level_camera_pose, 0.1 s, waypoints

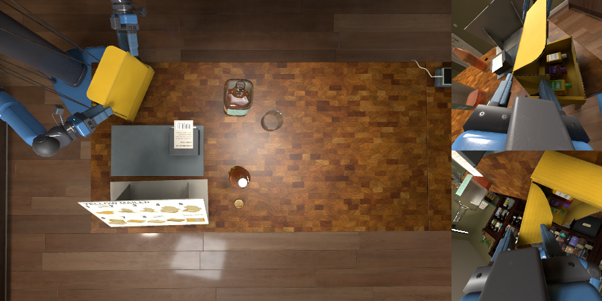R -434 990 167, 64 47 61, -74 60 31, 56. L -345 989 380, 0 46 -89, -74 60 31, 56. Base. Camera 1175, 1 100 2, 100 -1 0
R391747292564547561426560531056 L414747345500546411426560531056 B500500500

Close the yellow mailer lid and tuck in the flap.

R385755294569542559434569528056 L407755348505541409433569528056
